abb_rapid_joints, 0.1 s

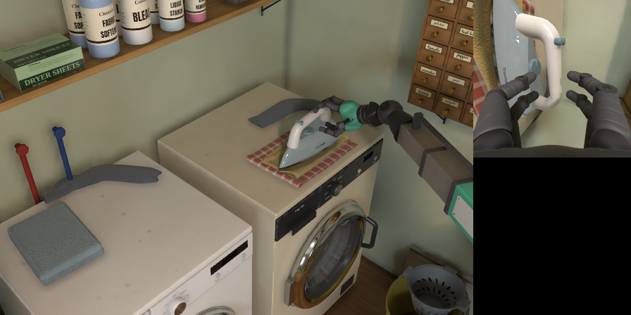R joints 31 113 113 49 -42 -57, 875 -353 156, 90 5 -43, 43 2 90, 48, tips 18 -32 147, 18 32 147, -18 32 147, -18 -32 147. Torso joints 783. Camera 73 839 1062, 57 -56 -60, -71 -70 -2
MoveAbsJ [31.1,112.7,112.7,49.3,-41.9,-57.3], vmax, fine, tool0;
g_MoveTo 48.3;
Set_thumb [18.4,-32.3,146.7];
Set_index [18.4,31.9,146.9];
Set_middle [-18.4,32.0,146.7];
Set_ring [-18.4,-31.9,146.6];
Set_torso [783.3];

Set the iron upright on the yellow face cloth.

MoveAbsJ [33.7,91.8,91.8,54.3,-42.6,-62.0], vmax, fine, tool0;
g_MoveTo 54.5;
Set_thumb [18.4,-35.3,146.7];
Set_index [18.4,35.1,146.9];
Set_middle [-18.4,35.7,146.7];
Set_ring [-18.4,-34.9,146.6];
